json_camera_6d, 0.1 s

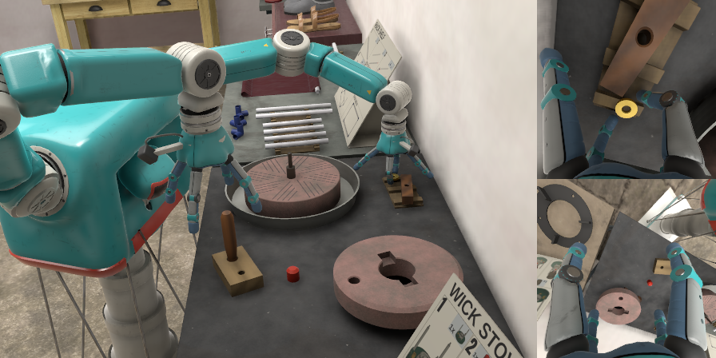R -87 34 956, 8 88 47, 30 -47 83, 126, tips 0 -73 123, 72 0 123, 0 72 123, -72 0 123. L 321 -10 1584, 9 87 48, -37 47 -80, 40, tips 0 27 123, 94 0 110, 0 -27 123, -96 0 109. Base. Camera 785, -8 -88 -47
{"right": {"position": [-0.087, 0.034, 0.956], "rotation": [-0.950, -0.080, 0.303, 0.304, -0.472, 0.828], "gripper": 0.126, "thumb": [0.000, -0.073, 0.123], "index": [0.072, 0.000, 0.123], "middle": [0.000, 0.072, 0.123], "ring": [-0.072, 0.000, 0.123]}, "left": {"position": [0.321, -0.010, 1.584], "rotation": [0.925, 0.109, -0.365, -0.371, 0.474, -0.799], "gripper": 0.040, "thumb": [0.000, 0.027, 0.123], "index": [0.094, 0.000, 0.110], "middle": [0.000, -0.027, 0.123], "ring": [-0.096, 0.000, 0.109]}, "base": [0.000, 0.000, 0.000]}

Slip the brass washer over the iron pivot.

{"right": {"position": [-0.088, 0.034, 0.956], "rotation": [-0.950, -0.079, 0.303, 0.304, -0.472, 0.828], "gripper": 0.126, "thumb": [0.000, -0.073, 0.123], "index": [0.072, 0.000, 0.123], "middle": [0.000, 0.072, 0.123], "ring": [-0.072, 0.000, 0.123]}, "left": {"position": [0.322, -0.009, 1.584], "rotation": [0.922, 0.113, -0.371, -0.379, 0.465, -0.800], "gripper": 0.035, "thumb": [0.000, 0.022, 0.123], "index": [0.096, 0.000, 0.108], "middle": [0.000, -0.023, 0.123], "ring": [-0.096, 0.000, 0.108]}, "base": [0.000, 0.000, 0.000]}
